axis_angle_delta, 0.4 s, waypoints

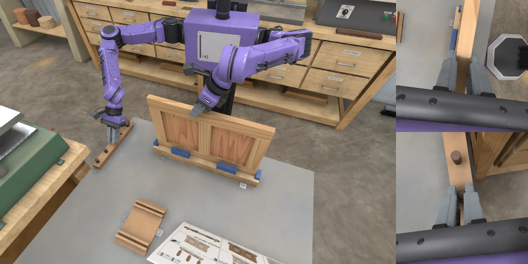R 603 -378 42, 53 -7 -85, -13 -99 0, 13. L 595 12 311, -6 -47 -88, -99 13 0, 20. Base. Camera 1030 128 752, -61 -16 -78, -24 97 -1

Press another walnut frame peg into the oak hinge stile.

right position: -0.2 0.3 2.8; gripper: 0.0
left position: 0.1 0.0 -0.1; rotation: -0.95 0.19 0.23 0.5; gripper: 0.0
base: 0.0 0.0 0.0
